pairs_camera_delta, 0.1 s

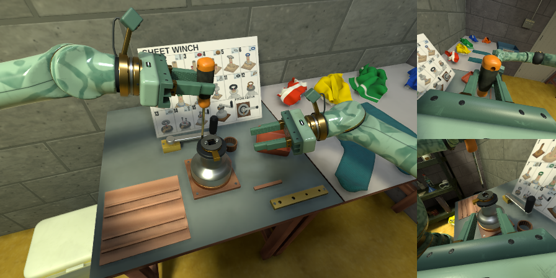R 123 -1 500, -96 20 19, -1 -71 70, 44. L -7 -109 384, 93 -2 37, 28 70 -66, 33. Base. Head 6 46. Camera 1296, 0 -70 -72

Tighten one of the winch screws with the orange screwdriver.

R: position x=+0 y=+0 z=+0 | L: position x=+0 y=+4 z=+2 grip=-10 | base forward=+0 left=+0 turn_left=+0.0 | head pan=+0.1 tilt=+0.0
